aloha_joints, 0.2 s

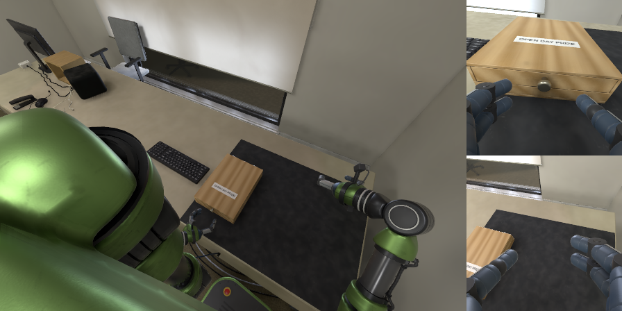R joints -8 8 126 52 -94 77, 563 -32 476, 69 33 -64, 43 -90 0, 62, tips 0 -40 145, 12 39 147, -12 39 147. L joints 83 -11 61 58 -100 -34, 318 370 69, 93 9 -37, 9 -100 -1, 75, tips 0 47 146, 12 -45 147, -12 -45 147. Torso joints 778. Base. Head 35 52. Camera 94 44 1034, 51 36 -78, 58 -81 0
[1.453, -0.195, 1.062, 1.008, -1.752, -0.591, 0.60, 0.000, 0.047, 0.146, 0.012, -0.045, 0.147, -0.012, -0.045, 0.147, -0.142, 0.137, 2.198, 0.914, -1.648, 1.351, 0.49, 0.000, -0.040, 0.145, 0.012, 0.039, 0.147, -0.012, 0.039, 0.147, 0.778, 0.000, 0.000, 0.000, 0.619, 0.900]

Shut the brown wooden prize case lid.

[1.477, -0.245, 1.197, 0.976, -1.800, -0.499, 0.67, 0.000, 0.050, 0.146, 0.012, -0.048, 0.147, -0.012, -0.048, 0.147, -0.142, 0.138, 2.198, 0.914, -1.648, 1.351, 0.49, 0.000, -0.040, 0.146, 0.012, 0.039, 0.147, -0.012, 0.039, 0.147, 0.778, 0.000, 0.000, 0.000, 0.616, 0.901]
